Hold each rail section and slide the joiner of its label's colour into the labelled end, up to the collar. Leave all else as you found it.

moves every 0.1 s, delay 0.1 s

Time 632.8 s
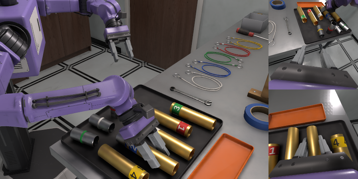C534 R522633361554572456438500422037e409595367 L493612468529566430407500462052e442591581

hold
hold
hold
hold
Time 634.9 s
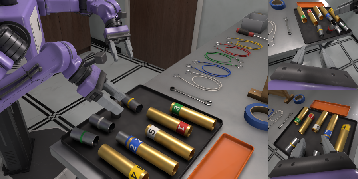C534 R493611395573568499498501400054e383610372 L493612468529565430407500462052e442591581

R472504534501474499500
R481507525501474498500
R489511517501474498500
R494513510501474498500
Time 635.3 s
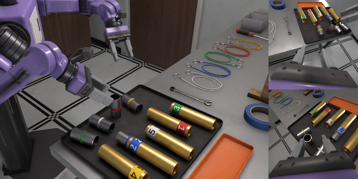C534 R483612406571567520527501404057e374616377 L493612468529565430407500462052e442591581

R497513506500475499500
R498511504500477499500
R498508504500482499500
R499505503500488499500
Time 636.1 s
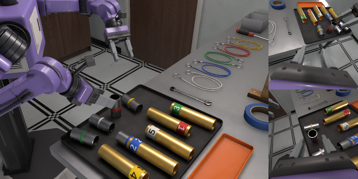C534 R482617408561566544559500419057e373618378 L493612468529565430407500462052e442591581

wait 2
R502502502
R505504504501500500500
R509507507
R513510509
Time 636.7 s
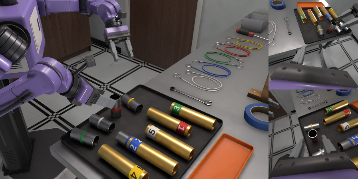C534 R483617409561566545559500419057e374618378 L493612468529565430407500462052e442591581

R516512511
R516513512
R513510510
R509507507
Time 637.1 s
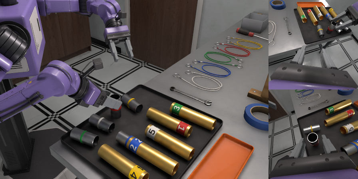C534 R488622413561565545559501420057e378617376 L493612468529565430408500462052e442591581

R505504504
hold
hold
hold
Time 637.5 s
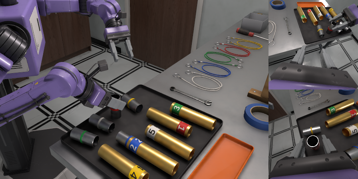C534 R490623414561565545559500419057e379617376 L493612468529565430407500462052e442591581

R500500500500500500460
R500500500500500500460
R500500500500500500460
R500500500500500500490
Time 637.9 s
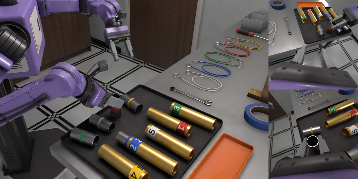C534 R490623414561565545559500419035e379617376 L493612468529565430407500462052e442591581

R500500500500500500490
R500500500500500500490
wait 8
R500495500 L501500498501501498500
R500488500 L502499495501503495500
R501475500500501500500 L505499490502505489500
R501467501501501501500 L507498486503507484500
R502465501505503503500 L509497482504508480500
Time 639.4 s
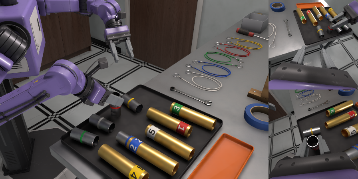C534 R490618414561565545559501419035e381616374 L494612466531564430406508466052e442590579

R503471502509506506500 L510496478504509478500
R506481503513509508500 L510496476504510477500
R508489504515511510500 L510496475504510477503
R509494505517512511500 L511495476504510477500
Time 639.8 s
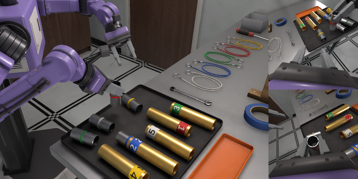C534 R491610414560565547554511416035e386614373 L497611459538560430408529475052e443589575

R510495505518513512500 L511496476504509477500
R510495505518513512500 L510495475504510477500e502502482
R510496505518513512500 L510495475504510477500
R510497505518513512500 L510496476504510477500
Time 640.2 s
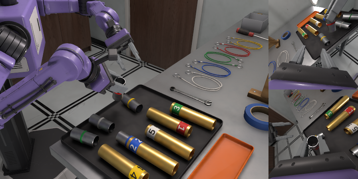C534 R494608416558563551539534414035e390613372 L501610451545553428417554487055e445588568

R510498505518513512500 L509496477504509477500
R510498505518513512500 L507496481503508480500
R510498505518513512500 L506496486503506484500
R510499505518512512500 L503498492502504489500
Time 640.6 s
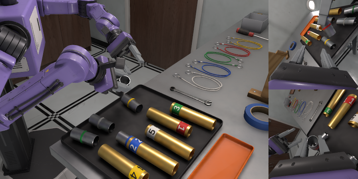C534 R498608418557560556519556419035e393613372 L504609443549544425432574499055e445588562

R510500505518512512500
R511502505518513512500 L500499499
R511502505518513512500
R511503504518513512500
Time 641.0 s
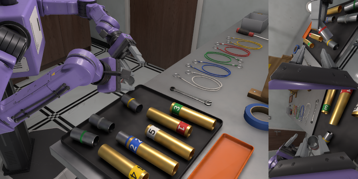C534 R501608419557556560499573432035e396614372 L505608441550541424440580503055e445588561

R510504504518513512500
R510505504518513512500
R510506505518513512500
R511508505518513512500
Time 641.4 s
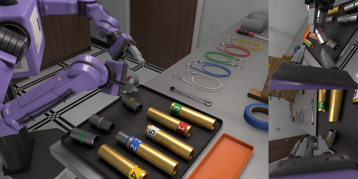C534 R505609421559552562479584450035e397615372 L505608441550541424440580503055e445588560

R511509504518513512500
R511508504518512512500
R510507504518512512500
R510506504518512512500
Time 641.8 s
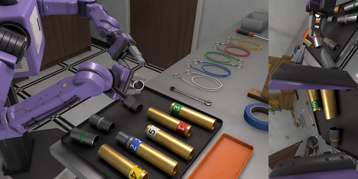C534 R509612422561547564461588473035e399617373 L505608441550541424440580502055e445588560

R509506504517512511500
R507504503514510510500
R505503502511508507500
R503501501
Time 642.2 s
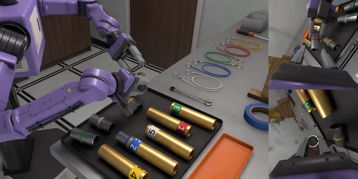C534 R512614423564543564446584498035e399620374 L505608441550541424440580502055e445588560

R501500500503503502500
R500499500
hold
hold
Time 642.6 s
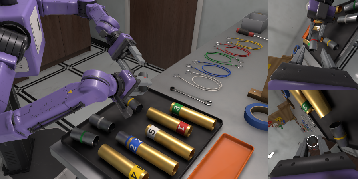C534 R513614423565542564444583503035e399620375 L505608441550541424440580502055e445588560

hold
L501502497499501500500
L503505494
L506508489
L510509485500501500500
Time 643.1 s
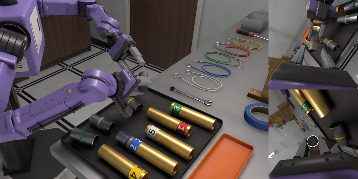C534 R513614424565542563444583503035e399620375 L506609440550540423440580502055e445589560

L511510482
L511510482
L509508485
L507505490
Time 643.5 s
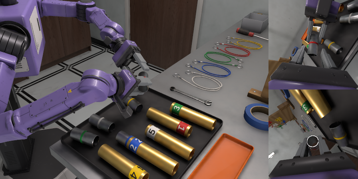C534 R513614423565542563444583503035e399620375 L509612434549540423439579503055e445590553

L504502494
hold
hold
hold
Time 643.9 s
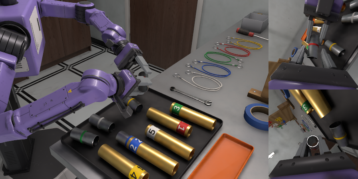C534 R513614423565542563444583503035e399620375 L511613432549540423440580503055e444590548

L500500501500500500460
L500500501500500500460
L500500501500500500460
L499500500500500500490
L499500500500500500490
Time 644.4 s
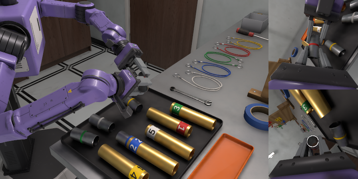C534 R513615424565542564443582503035e399620375 L511613432549540423440580503035e444590548

L499500500500500500490
hold
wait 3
R500499500501500500523
hold
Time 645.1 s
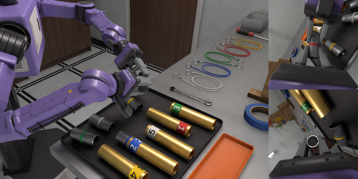C534 R513615423565542564444583503035e399620375 L511613432549540423440580503035e444591549

R500500501
R500501501500500500500
hold
hold
hold
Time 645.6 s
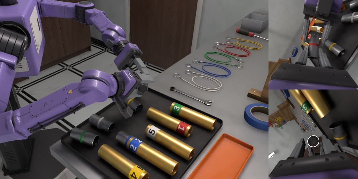C534 R513615424565542564444583503058e399620375 L511613432549540423440580503035e444591548

hold
R498498498 L500499501
R494496495
R489493490
R483489484499500500500
R483489481496500500500 L500500502500502500500
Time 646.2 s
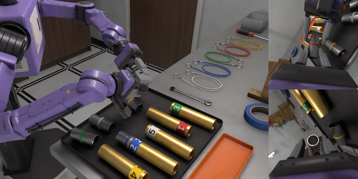C534 R511614422565542564444582503058e398621375 L511613432549540423440580503035e444590549

R488492482491500501500 L500501505500505501500
R497498486485500501500 L501503509501508501500
R505504490480500502500 L502504513501510502500
R511507492476500502500 L503505516501512501500
